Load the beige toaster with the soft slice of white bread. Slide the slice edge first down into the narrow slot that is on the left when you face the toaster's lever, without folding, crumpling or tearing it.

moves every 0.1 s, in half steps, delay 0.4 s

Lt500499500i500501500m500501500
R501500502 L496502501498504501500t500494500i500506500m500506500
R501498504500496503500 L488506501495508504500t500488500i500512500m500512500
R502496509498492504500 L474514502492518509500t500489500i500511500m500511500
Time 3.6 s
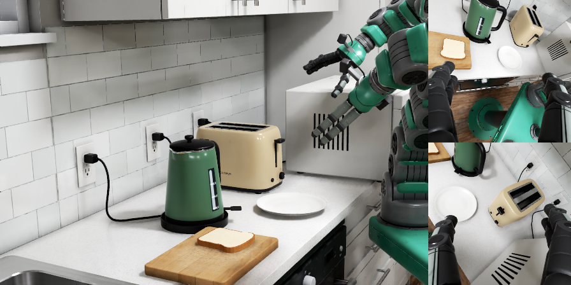C512 R579550712424565496460459582126t500425646i512574647m488574647e648499654 L567555579461557572563460566126t500575645i512426647m488426647e658511525

R501494514496488508500 L461520505487528512500t500491500i500511500m500511500
R502490519494484509500 L446528506484538515500t500493500i500511500m500511500
R503488523496482511500 L439536509482544519500t500494500i500511500m500511500
R504488525496480511500 L433538508480546523500t500494500i500511500m500511500
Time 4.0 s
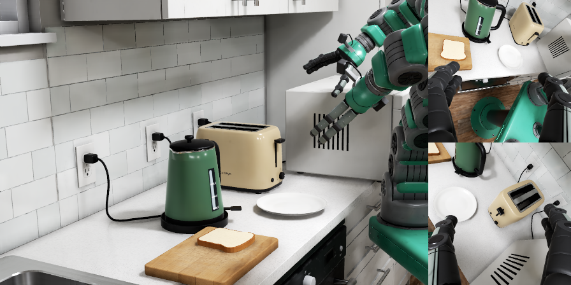C512 R579549713423564493459459581126t500425646i512574647m488574647e650498657 L564556579464558573569464563110t500564646i512437647m488437647e653511524

R503488523494480512500 L436540508479548521500t500494500i500511500m500511500
R503488523494480512500 L436538508479548521500t500493500i500511500m500511500
R503488520494480512500 L436542508479546521500t500492500i500511500m500511500
R502490519496482511500 L438542507477546523500t500491500i500512500m500512500
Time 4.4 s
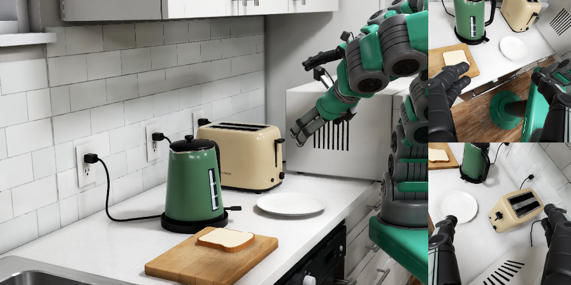C512 R580547717420557481451458577126t500425646i512574647m488574647e657497672 L553563580479564574589481542089t500556646i512450647m488450647e630513521

R501492517497486510500 L438544507477546523500t500491500i500512500m500512500
R501494514498490507500 L443546508479548521500t500491500i500510500m500510500
R502496509498494504500e498500524 L442550506479548521500t500491500i500506500m500506500
L446550508479548521500t500489500i500504500m500504500
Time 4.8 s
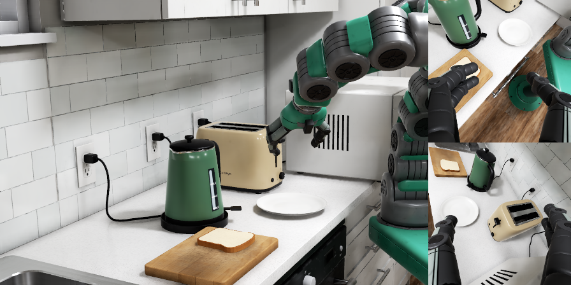C512 R580545721420550468445457572126t500425646i512574647m488574647e661498684 L541570582492572569599498514070t500548646i512462647m488462647e612514525

R500498500500498500500 L448552507477546523500i500501500m500501500
L452556506477546523500t500491498i500508498m500508498
L456560508479546521500t500497500i500501500m500501500
L463562508479548521500t500495499i500502499m500502499
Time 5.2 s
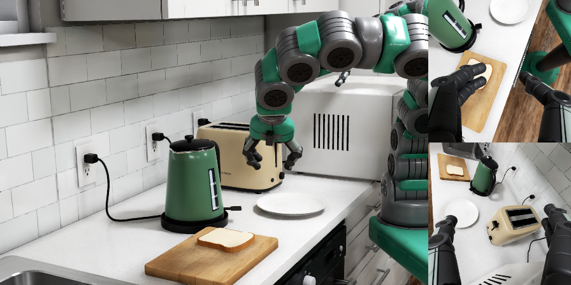C512 R581543723420546463442456569126t500425646i512574647m488574647e663499693 L529581583503581558597513478048t500537646i512473647m488473647e592515535

L469566509479548521500t500499500i500497500m500497500
L476568508479546521500t500499500
L483568508479546521500
L486566505480546523500
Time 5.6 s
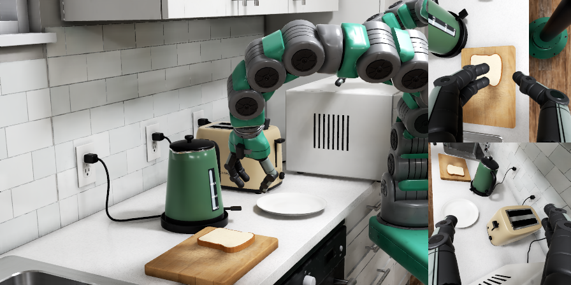C512 R581543723420547462442456568126t500425646i512574647m488574647e663498694 L518595584507591541577521440035t500528645i512476646m488476646e575519551

L492566506480544520500
L496556505482538519500
L499544506487530515500
L501532502491520512500
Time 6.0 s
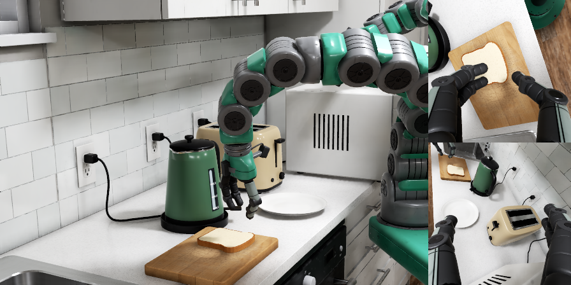C512 R581543723420547462442456568126t500425646i512574647m488574647e663498694 L514610586504597525548520415036t500527645i512474646m488474646e570522559

L500520500495512506500
L501510502497506502500
hold
hold
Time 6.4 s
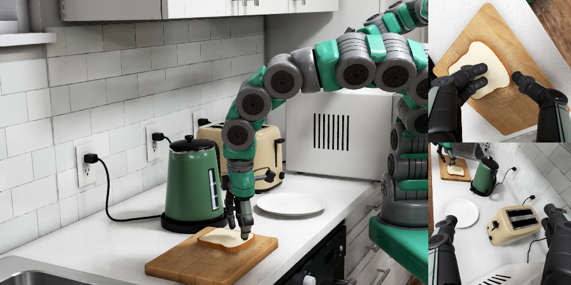C512 R581543723420547462442456568126t500425646i512574647m488574647e663498694 L513619586499599515527515405036t500527645i512474646m488474646e570524563

hold
L500502500
L500508500
L501512502
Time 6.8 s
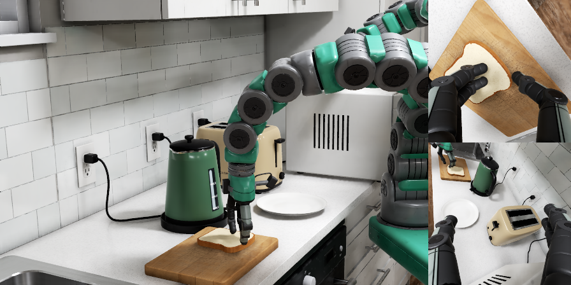C512 R581543723420546462442456568126t500425646i512574647m488574647e663498694 L513621586497599513522513403036t500527645i512474646m488474646e571524564

L501512502
L501510502
L500510500
L500512500
L500512500
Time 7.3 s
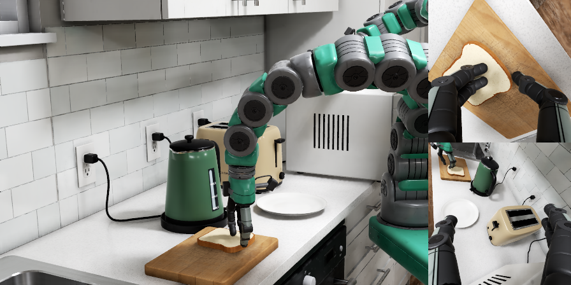C512 R581543723420546462442456568126t500425646i512574647m488574647e663498694 L513623587497599513523513403036t500527645i512474646m488474646e570525564

L500512500
L500512500
L500500500i500500501m500500501
hold
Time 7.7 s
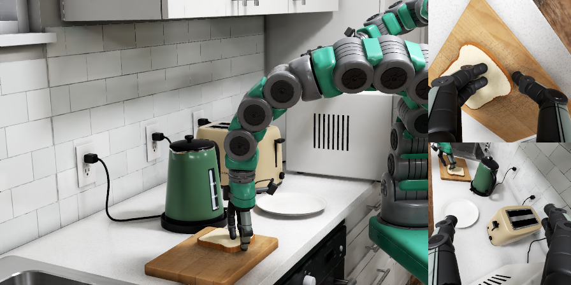C512 R581543723420546462442456568126t500425646i512574647m488574647e663498694 L513625587497599513523513403036t500527645i512474646m488474646e569526564

Li500500501m500500501
hold
hold
hold
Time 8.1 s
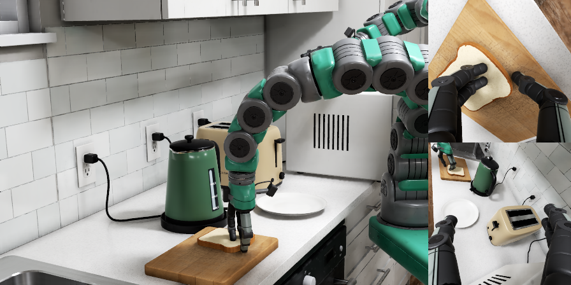C512 R581543723420546462442456568126t500425646i512574647m488574647e663498694 L513626587497599513523513403036t500527645i512474647m488474647e569526564

L503500498
L516500491i500499500m500499500
L531500484
L545500476
L554502472503500500500i500500499m500500499
L555506466515500503500i500501499m500501499
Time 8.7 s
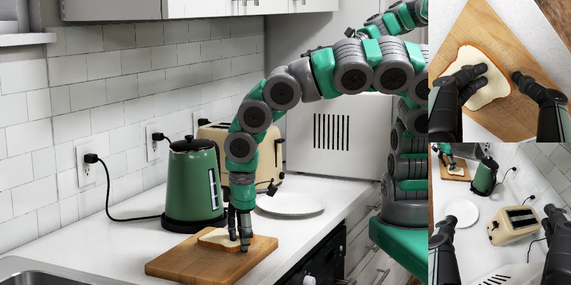C512 R581543723420546462442456568126t500425646i512574647m488574647e663498694 L514626586497599513523513403036t500527645i512474647m488474647e570526563

L551508468529500505500
L533508477537500509500
L519510488539500508500
L508504494539500508500m500501500
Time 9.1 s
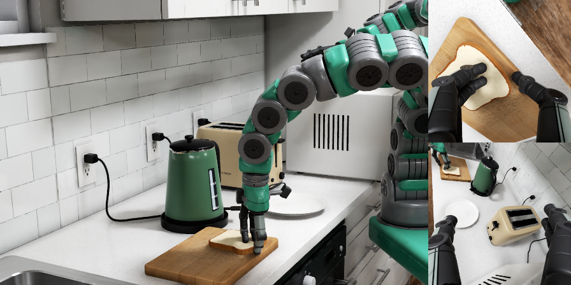C512 R581543723420546462442456568126t500425646i512574647m488574647e663498694 L524626581496599515523515404037t500527645i512473647m488473647e580524553

L502502496539500508500e530562417
L500504497537500509500e524558429
L502506499537500509500e520556437
L500504510539500508500e516556448
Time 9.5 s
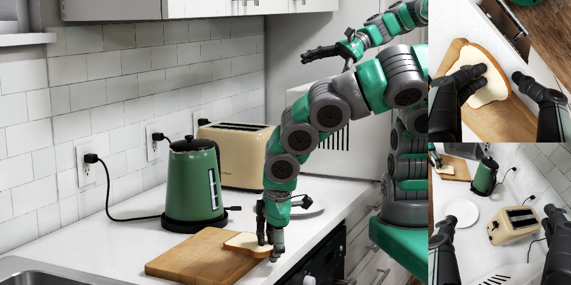C512 R581543723420546462442456568126t500425646i512574647m488574647e663498694 L530627578491592537521538410037t500527645i512474646m488474646e588531535

L499500521536500508500e508550461
L497498530522500506500e496524488
L497500532e487496510
L499500521e487490512
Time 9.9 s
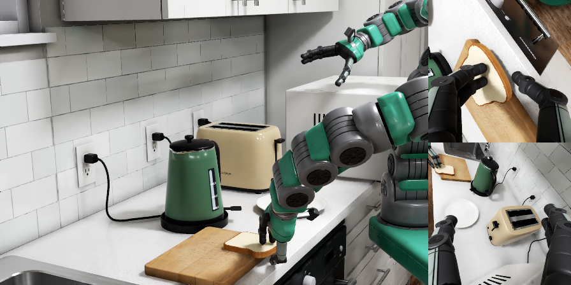C512 R581543723420546462442456568126t500425646i512574647m488574647e663498694 L530628578486578561518563424036t500527645i512474646m488474646e593543519

L500500510e496496505
Le498500501
hold
Lt500498500i500502500m500502500
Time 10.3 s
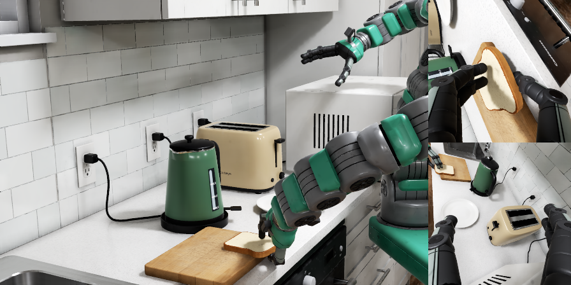C512 R581543723420546462442456568126t500425646i512574647m488574647e663498694 L529628584483566573515575436036t500527645i512474646m488474646e592548516

L501498502t500492500i500508500m500508500
L501498504t500488500i500511500m500511500e495492504
L500496503t500489500i500511500m500511500e494490505
L500496500t500497499i500502500m500502500e497494502
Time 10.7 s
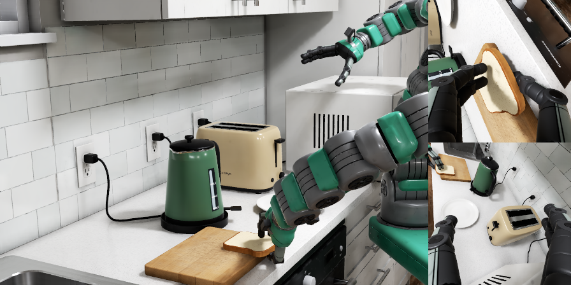C512 R581543723420546462442456568126t500425646i512574647m488574647e663498694 L529628585483566573515575436036t500527645i512474646m488474646e592548516

L500492500t500499500i500501500m500501500e500496500
L500490500t500499500e501494502
L500490500t500495499i500504499m500504499e501494502
L500490500502500499500t500494498i500505499m500504499e501494502
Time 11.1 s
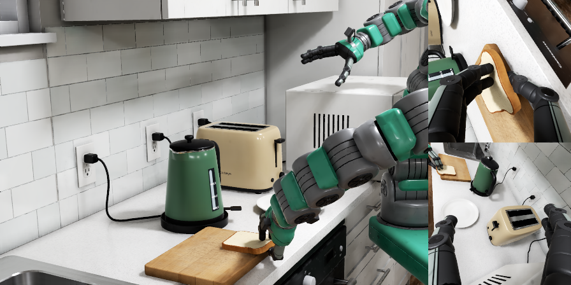C512 R581543723420546462442456568126t500425646i512574647m488574647e663498694 L529627585483566573515575436014t500516645i512484646m488485646e592547517

L498486501504494495500m500504499
L497480502506486491500
L494470505509474483500
L492458506513462478500t500498500
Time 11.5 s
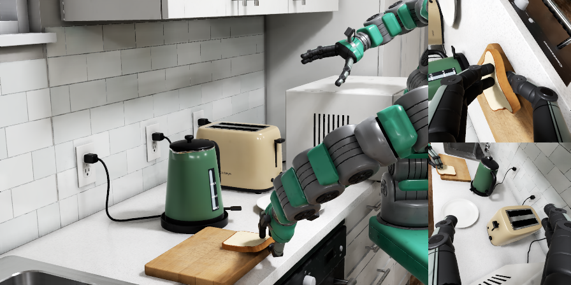C512 R581543723420546462442456568126t500425646i512574647m488574647e663498694 L529625585483566573515575436011t500514645i512485646m488486646e592546517

L490448507515456473500i500502500m500502500
L488442507517454469500
L486440511517452469500t500498499m500502499
L487438515518452471500i500502499m500502499
